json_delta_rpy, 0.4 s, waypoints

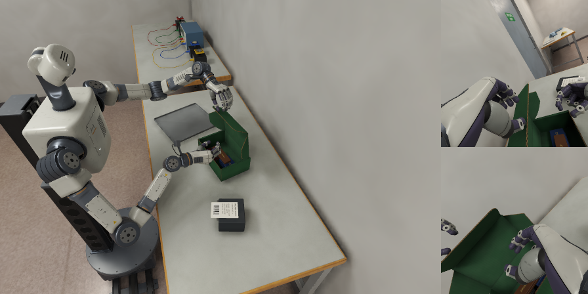R 600 30 994, 50 86 -12, 86 -51 2, 29, tips 15 25 124, 24 69 126, 7 69 126, -10 40 66, -22 39 60. L 651 139 1116, 17 -46 -87, -54 69 -48, 31, tips 15 -24 124, 21 -70 125, 4 -70 126, -13 -69 122, -28 -73 110. Base. Camera 538 -845 1807, 8 72 -69, 99 -11 0

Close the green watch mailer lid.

{"right": {"position": {"x": 74.2, "y": -69.5, "z": -5.8}, "rotation": {"roll": -8.8, "pitch": 6.6, "yaw": -11.6}, "grip": 0.31, "thumb": {"thumb_x": 0.1, "thumb_y": -0.8, "thumb_z": 0.0}, "index": {"index_x": 0.0, "index_y": 0.6, "index_z": 0.0}, "middle": {"middle_x": 0.0, "middle_y": 0.5, "middle_z": 0.0}, "ring": {"ring_x": 0.0, "ring_y": 0.0, "ring_z": 0.1}, "little": {"little_x": 0.1, "little_y": 0.0, "little_z": 0.0}}, "left": {"position": {"x": 12.5, "y": 77.3, "z": -17.5}, "rotation": {"roll": -15.4, "pitch": 6.8, "yaw": 2.3}, "grip": 0.79, "thumb": {"thumb_x": 0.0, "thumb_y": 22.1, "thumb_z": 0.3}, "index": {"index_x": 0.0, "index_y": -22.9, "index_z": -0.2}, "middle": {"middle_x": 0.0, "middle_y": -22.2, "middle_z": 0.1}, "ring": {"ring_x": 0.0, "ring_y": -22.9, "ring_z": -0.1}, "little": {"little_x": 0.8, "little_y": -21.5, "little_z": -1.8}}, "base": {"forward": 0.0, "left": 0.1, "turn_left": 0.0}}
